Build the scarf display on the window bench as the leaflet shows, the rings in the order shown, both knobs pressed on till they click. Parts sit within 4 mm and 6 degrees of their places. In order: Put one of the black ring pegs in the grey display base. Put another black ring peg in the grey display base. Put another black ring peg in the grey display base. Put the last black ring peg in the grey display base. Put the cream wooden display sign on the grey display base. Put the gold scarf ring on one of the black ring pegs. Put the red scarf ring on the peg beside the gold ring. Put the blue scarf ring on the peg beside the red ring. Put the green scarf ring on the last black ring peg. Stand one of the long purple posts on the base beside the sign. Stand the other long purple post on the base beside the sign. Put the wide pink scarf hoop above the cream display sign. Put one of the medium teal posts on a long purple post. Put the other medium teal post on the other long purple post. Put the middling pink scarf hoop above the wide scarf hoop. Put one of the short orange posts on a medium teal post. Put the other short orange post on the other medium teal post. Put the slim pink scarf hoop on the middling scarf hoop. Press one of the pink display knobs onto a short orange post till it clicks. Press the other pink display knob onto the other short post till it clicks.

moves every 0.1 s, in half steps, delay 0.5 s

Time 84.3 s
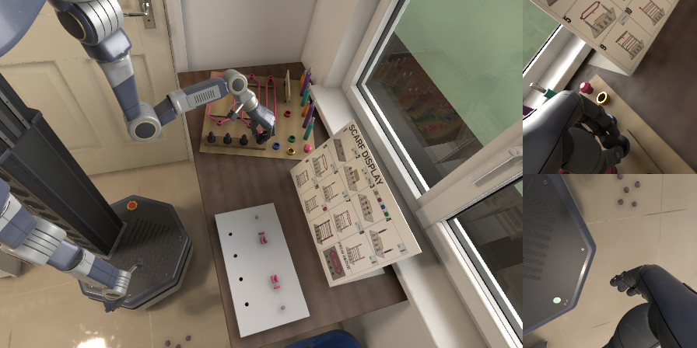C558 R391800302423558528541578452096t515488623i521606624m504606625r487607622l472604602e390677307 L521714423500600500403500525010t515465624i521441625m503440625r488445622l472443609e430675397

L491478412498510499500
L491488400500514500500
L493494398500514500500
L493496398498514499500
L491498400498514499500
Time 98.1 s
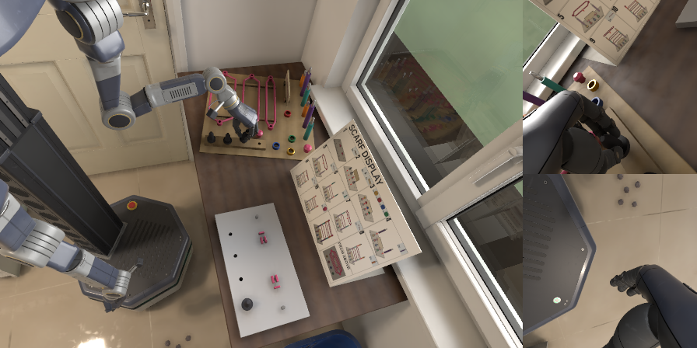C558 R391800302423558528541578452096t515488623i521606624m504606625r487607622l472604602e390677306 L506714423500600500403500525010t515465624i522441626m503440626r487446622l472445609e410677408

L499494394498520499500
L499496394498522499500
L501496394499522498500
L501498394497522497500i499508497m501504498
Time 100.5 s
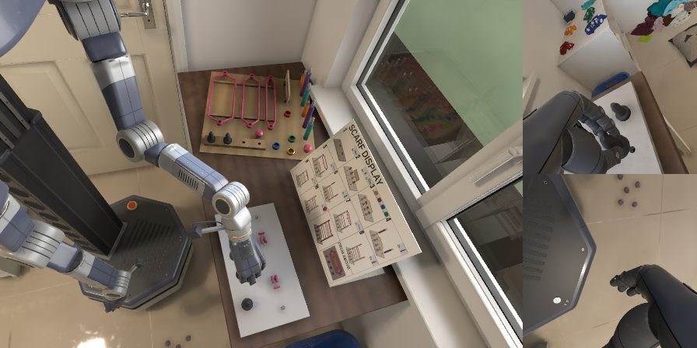C558 R391800302423558528541578452096t515488623i521606624m504606625r487607622l472604602e390677306 L508712300501600495456505590010t515465624i521441626m504440625r487446622l472445609e437665373

hold
hold
L499498504
hold
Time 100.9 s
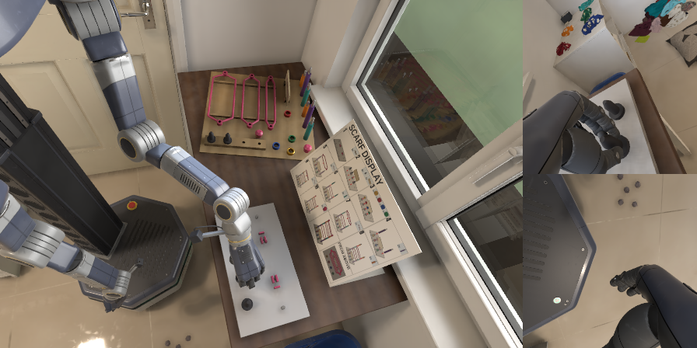C558 R391800302423558528541578452096t515488623i521606624m504606625r487607622l472604602e390677306 L508714300502600494457506590010t515465624i521441626m504440625r487446622l472445609e437666374

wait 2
L500500500
L500502500504500499500
L500504500
L498508499
L498510501
L499510502
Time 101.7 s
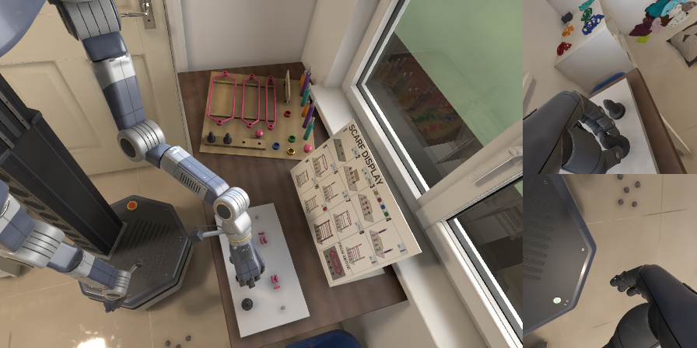C558 R391800302423558528541578452096t515488623i521606624m504606625r487607622l472604602e390677306 L508714300501600494457506590010t515465624i521441626m504440625r487446622l472445609e437666374

L499510502
L498508501
L498508501
L499510502
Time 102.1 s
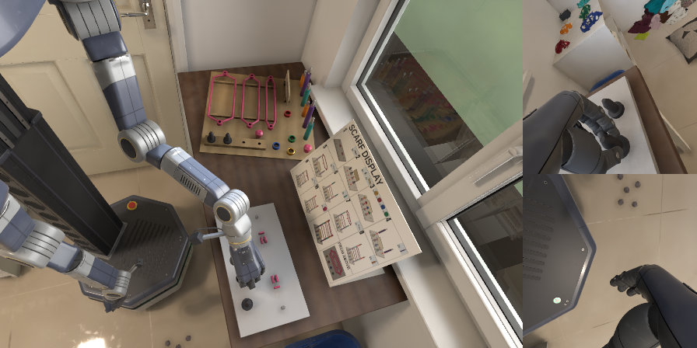C558 R391800302423558528541578452096t515488623i521606624m504606625r487607622l472604602e390677306 L508716300502600496457504590010t515465624i521441626m504440625r487446622l472445609e437665373

L499506502
hold
hold
Lt500494499i500504499m500502499
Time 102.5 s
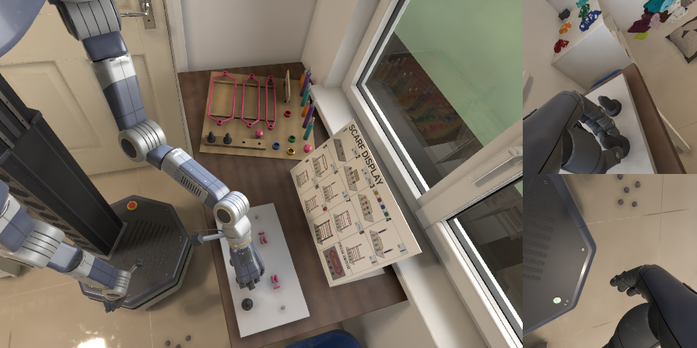C558 R391800302423558528541578452096t515488623i521606624m504606625r487607622l472604602e390677306 L508718300502600496457504590010t515465624i521441626m504440625r487446622l472445609e437665373

Lt500500501i500500501m500501500
Lt500501500i500498500m500498500r500498500l500498500
Lt500502499i500497499m500497500r500497500l500497500
Lt500503499i500496499m500496500r500495500l500495500
Lt500507500i500492500m500493500r500489500l500491500
Li500494500m500495500r500489500
Lr500491500l500492500
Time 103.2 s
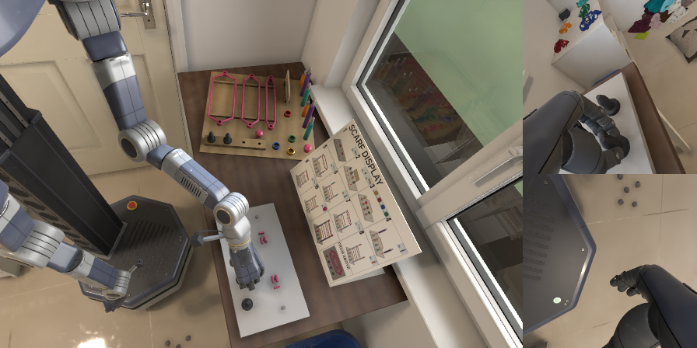C558 R391800302423558528541578452096t515488623i521606624m504606625r487607622l472604602e390677306 L508719300502600496457505590012t515467625i521440626m504440625r487446622l472445609e437665373

Ll500494500
hold
L499484502
L499458502
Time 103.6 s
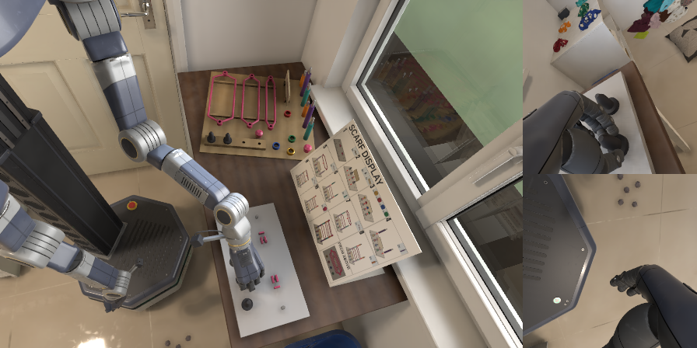C558 R391800302423558528541578452096t515488623i521606624m504606625r487607622l472604602e390677306 L508720300502600496457504590023t515472624i521434625m504434625r487438622l472437609e437665373

L497440512t500501500i500499500m500499500l500499500
L493434533500502500500
L489446561500506500500
L488466586502508501500
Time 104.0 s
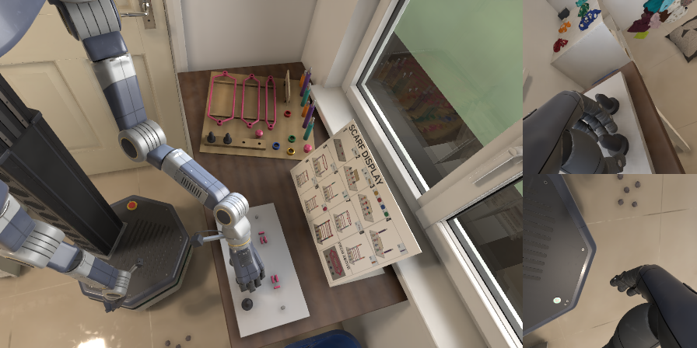C558 R391800302423558528541578452096t515488623i521606624m504606625r487607622l472604602e390677306 L508720300502600496457504590027t515474624i521432625m504432625r487431622l472430609e437665373

L486482602501508502500
L484492608501508502500e475524545
L484494608502508501500e474520542
L484494608502508501500e478516542
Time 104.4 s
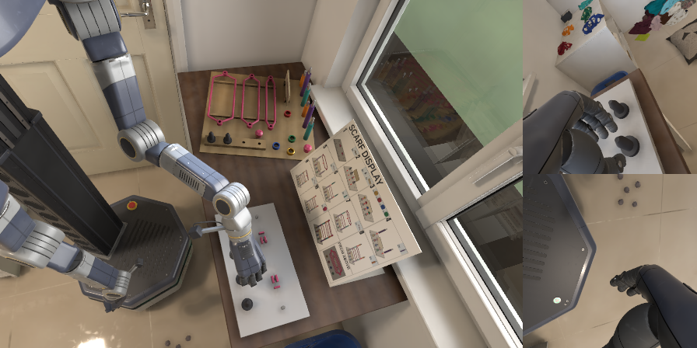C558 R391800302423558528541578452096t515488623i521606624m504606625r487607622l472604602e390677306 L508708303502600496457504590029t515475624i521431625m504432625r487431622l472429609e436666375

L484494608501508502500
L486494608501510502500
L486494608502510501500
L484496608502510501500
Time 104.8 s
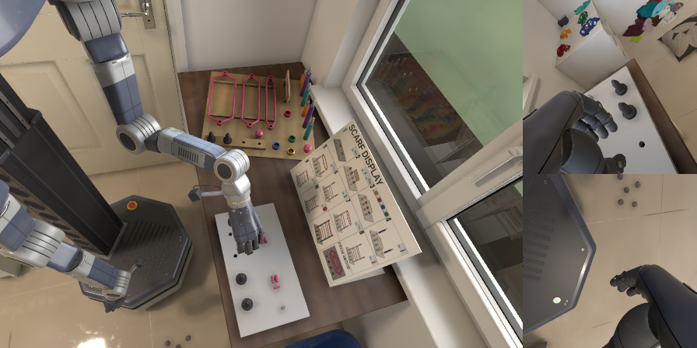C558 R391800303424558529541578452096t515488623i521606624m504606625r487607622l472604602e390677307 L504703327502600497463504593029t515475624i521431625m504431625r487431622l472429609e429673387

L485494606501510502500
L487494606501508502500
L484494608502508501500
L484494608500510500500
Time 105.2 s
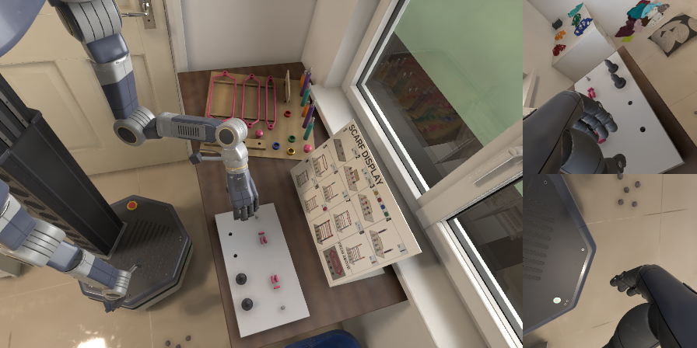C558 R391800302423558528541578452096t515488623i521606624m504606625r487607622l472604602e390677307 L502702348501600498469503595029t515475624i521431625m504431625r487431622l472429609e426675394

L485494606500510500500
L487494606502508501500
L487494590501506502500
L491496562501504502500
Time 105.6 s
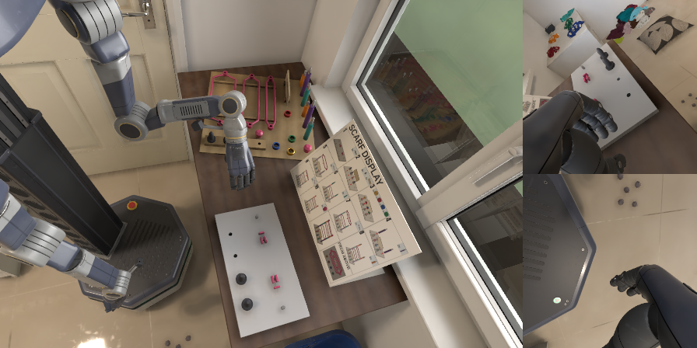C558 R391800303423558528541578452096t515488623i521606624m504606625r487607622l472604602e390677307 L498700371501600498475502597029t515475624i521431625m504431625r487431622l472429609e424676399

L496498545502504501500e514500518
L496498538502504501500e501502542
L494498538e494502552
Re499500502 L492498537500502500500e492502552
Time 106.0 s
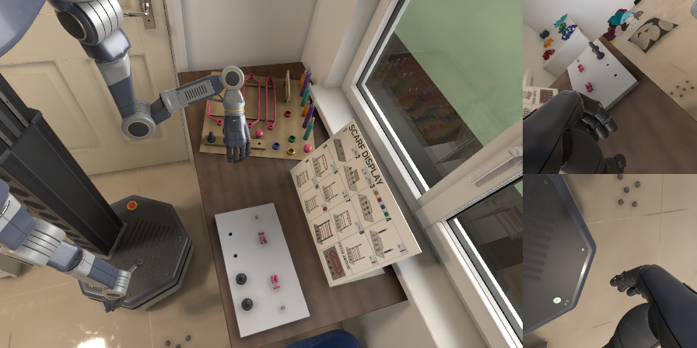C558 R391800303423558528541578452096t515488623i521606624m504606625r487607622l472604602e390677307 L495699395501600498482502598029t515475624i521431625m504431625r487431622l472429609e428676400

L491504545500504500500e492500550
L491508554500504500500e494498550
L490510557500504500500e492496550
L490522549502504501500e492496535
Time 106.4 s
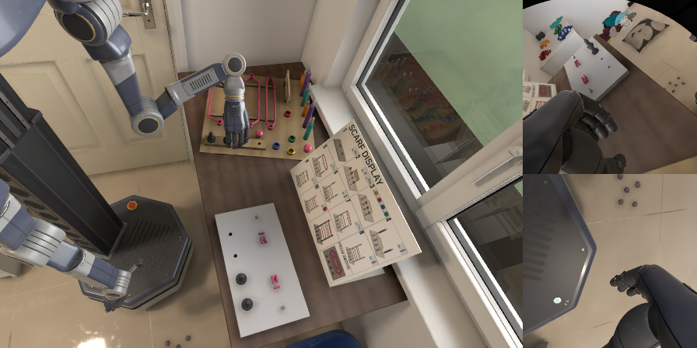C558 R391800303423558528541578452096t515488623i521606624m504606625r487607622l472604602e390677306 L494698406500600499485501599029t515475624i521431625m504431625r487431622l472429609e431676405

L493540531e490500512
L496538513
L497518503
hold
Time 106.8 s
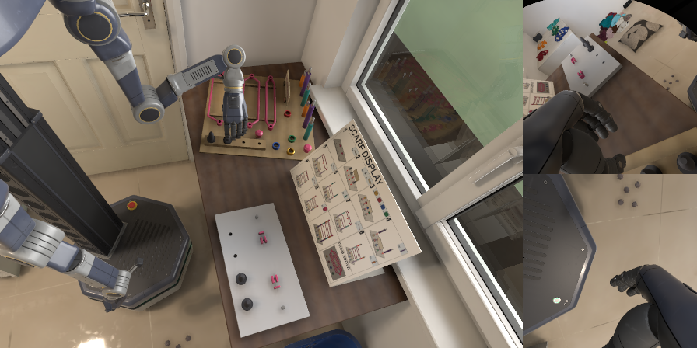C558 R391800303423558528541578452096t515488623i521606624m504606625r487607622l472604602e390677306 L492699417500600499488501599029t515475624i521431625m504431625r487431622l472429609e429676416

L498498499
hold
hold
hold
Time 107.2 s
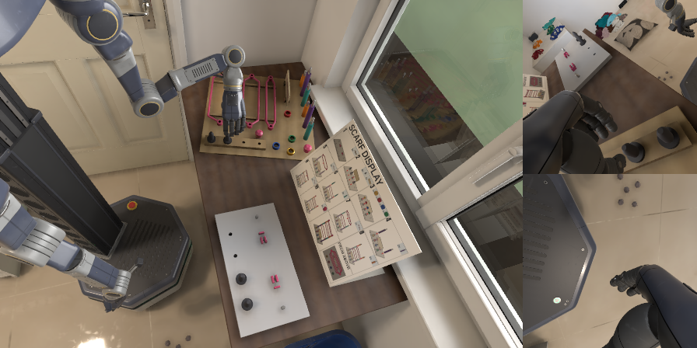C558 R391800303423558528541578452096t515488623i521606624m504606625r487607622l472604602e390677306 L491707424500600500490500599029t515475624i521431625m504431625r487431622l472429609e427675420

L499498498
hold
hold
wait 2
Le491498518
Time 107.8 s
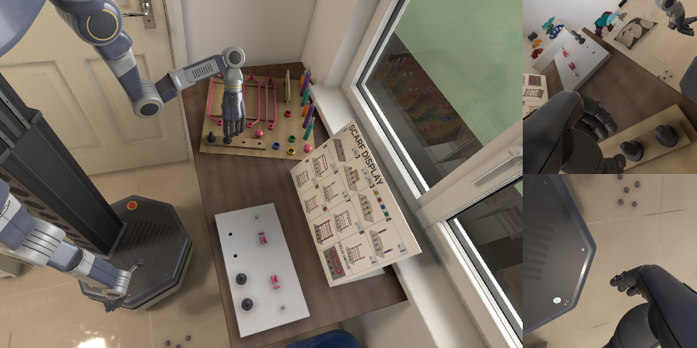C558 R391800303423558528541578452096t515488623i521606624m504606625r487607622l472604602e390677306 L491707424500600500490500599029t515475624i521431625m504431625r487431622l472429609e427675420

Le486496529
Le485496531
Le485494531
Le486492534
Le486490536
Le485488539
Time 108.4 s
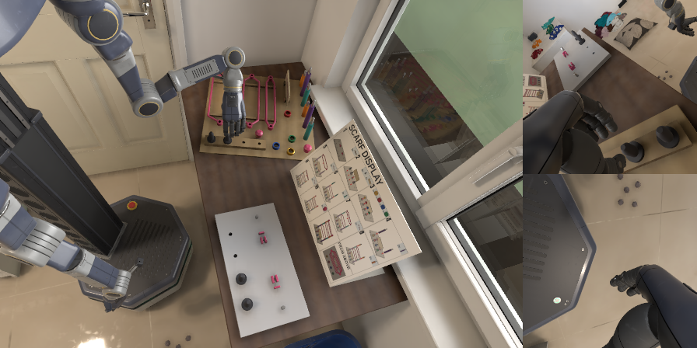C558 R391800303423558528541578452096t515488623i521606624m504606625r487607622l472604602e390677306 L491707424500600500490500599029t515475624i521431625m504431625r487431622l472429609e426675422

L498498499e484486543
Le485482548
Le485476552
Re499500502 Le486472556
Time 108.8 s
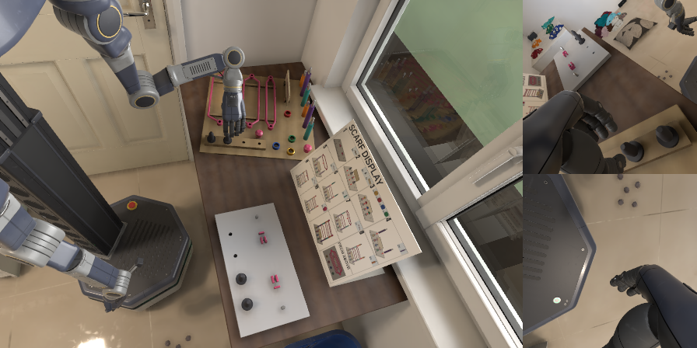C558 R391800303423558528541578452096t515488623i521606624m504606625r487607622l472604602e390677306 L491707424500600500490500599029t515475624i521431625m504431625r487431622l472429609e423674429

Le488468559
Le491462560
L498498499e493456560
Le497450562
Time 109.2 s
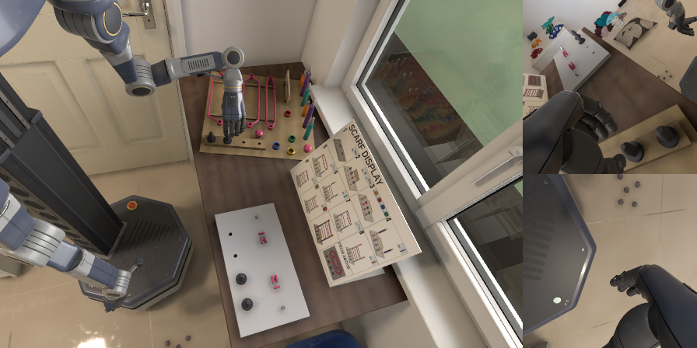C558 R391800303424558528541578452096t515488623i521606624m504606625r487607622l472604602e390677306 L491707424500600500490500599029t515475624i521431625m504431625r487431622l472429609e420671438

Le502446559
Le507442556
Le512438553
Le516436548
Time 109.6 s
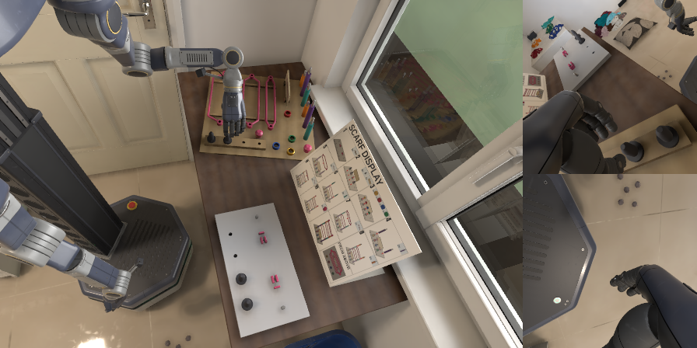C558 R391800303423558528541578452096t515488623i521606624m504606625r487607622l472604602e390677306 L491707424500600500490500599029t515475624i521431625m504431625r487431622l472429609e417663452

Le520436541
Le514458525
hold
hold
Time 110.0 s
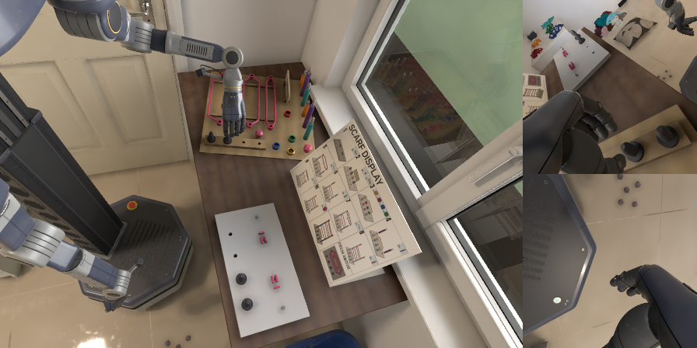C558 R391800303423558528541578452096t515488623i521606624m504606625r487607622l472604602e390677306 L491707424500600500490500599029t515475624i521431625m504431625r487431622l472429609e419647468

hold
L496516501
L496532501
L496536499
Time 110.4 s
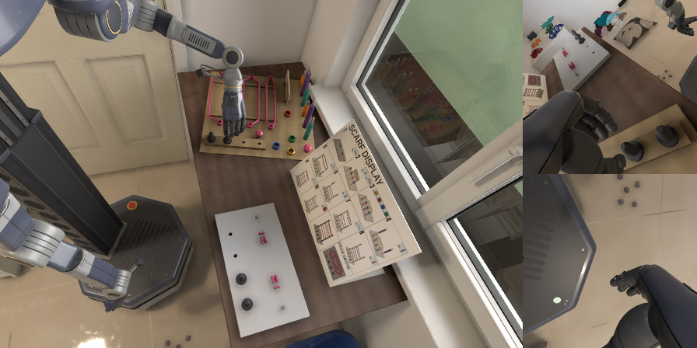C558 R391800303423558528541578452096t515488623i521606624m504606625r487607622l472604602e390677306 L491707424500600500490500599029t515475624i521431625m504431625r487431622l472429609e422638474

L497534497
L499534498e504510493
Re500500506 L498528499
L498516499
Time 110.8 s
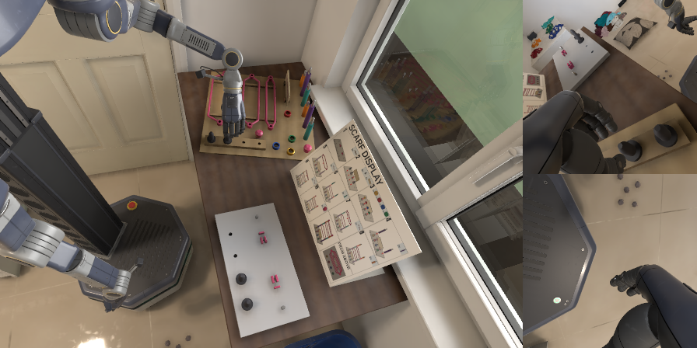C558 R391800303423558528541578452096t515488623i521606624m504606625r487607622l472604602e390677306 L491710424500600500490500599029t515475624i521431625m504431625r487431622l472429609e421640472

hold
hold
Lt500495500i500503500m500504500r500505500l500505500
Li500504500m500505500r500506500
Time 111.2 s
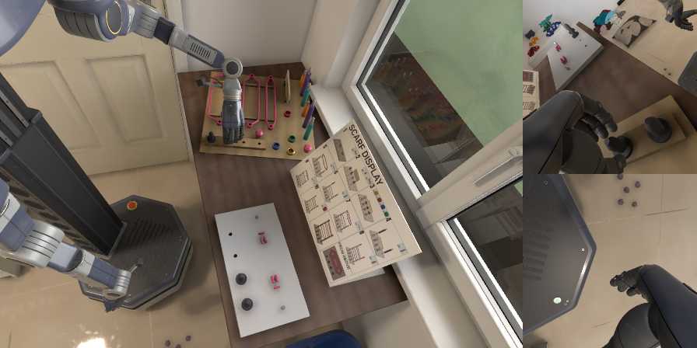C558 R391800303423558528541578452096t515488623i521606624m504606625r487607622l472604602e390677305 L491717424500600500490500599029t515475624i521431625m504431625r487431622l472429609e422643471

Lt500495500i500504500m500505500r500506500l501506500
Lt500495500i500504500m500505500r500506500l501506500
Lt500496500i500504500m500505500r500506500l500506500
Lt500496500i500504500m500505500r500506500l500506500
Lt500495500i500505500m500505500r500506499l500506500
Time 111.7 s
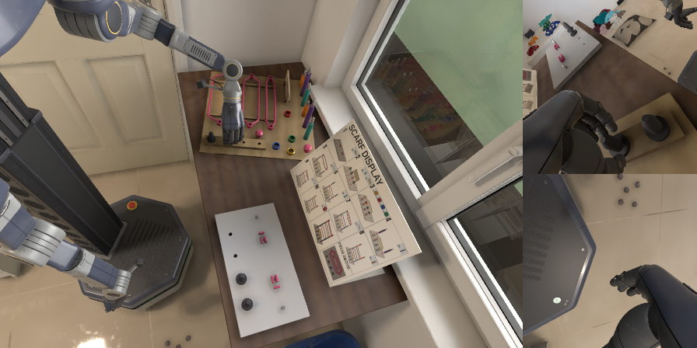C558 R391800303423558528541578452096t515488623i521606624m504606625r487607622l472604602e390677306 L491719424500600500490500599027t515474624i521432625m504432625r487432622l472430609e422644470

Lt500500499i500505500m501500500r500506499l500506500
Lt500497499i500501500m500501499r500501500l500502500
Lt501492498i500502499m500503499
Lt501488497i499503499m500504499
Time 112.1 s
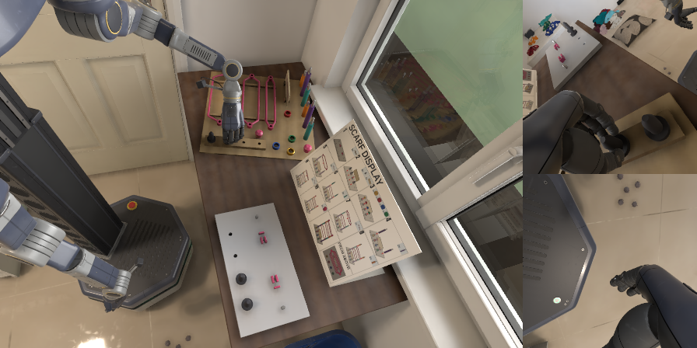C558 R391800303423558528541578452096t515488623i521606624m504606625r487607622l472604602e390677306 L491719424500600500490500599014t515468625i521438625m504440625r487442622l472439609e422644470

Lt501490497i499504498
Lt501490497i499505498m500504498r500501500
L498492499
L498484499
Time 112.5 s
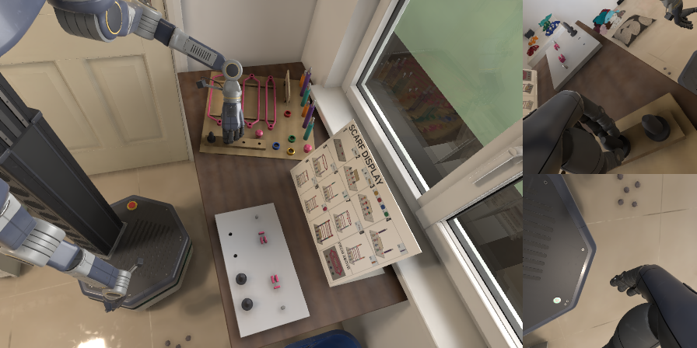C558 R391800303423558528541578452096t515488623i521606624m504606625r487607622l472604602e390677306 L491719424500600500490500599013t515468624i521440626m504441626r487447621l472445610e422643470

L498480499
L498480499
hold
Lt500491498
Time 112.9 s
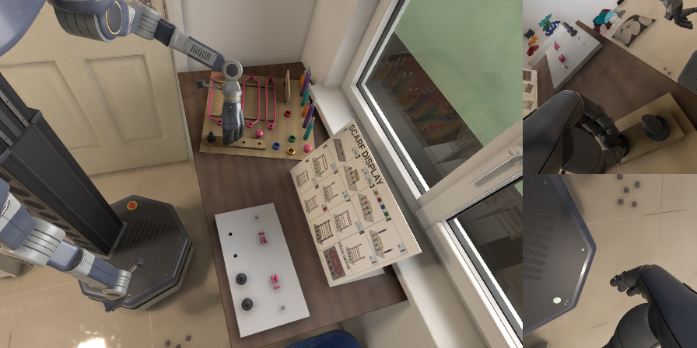C558 R391800303423558528541578452096t515488623i521606624m504606625r487607622l472604602e390677306 L491719424500600500490500599010t515465624i521439625m504441626r487446622l472444610e422643470

L498498499
hold
L497494495
L500476484
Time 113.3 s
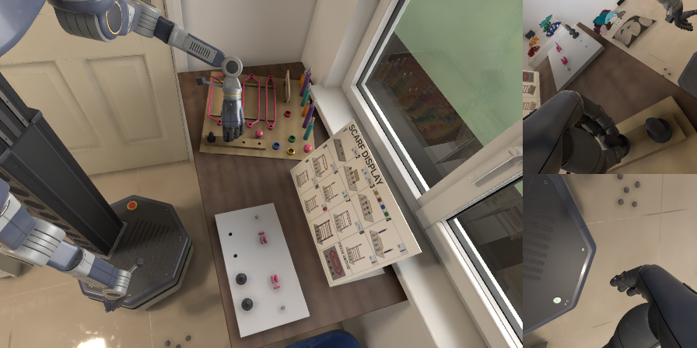C558 R391800303423558528541578452096t515488623i521606624m504606625r487607622l472604602e390677306 L491715424500600500490500599010t516465624i521439625m503441626r487447622l472444610e422642471

L503460468
L505464437e522490504
L507476408e538498496
L508486398t499491497e549508487
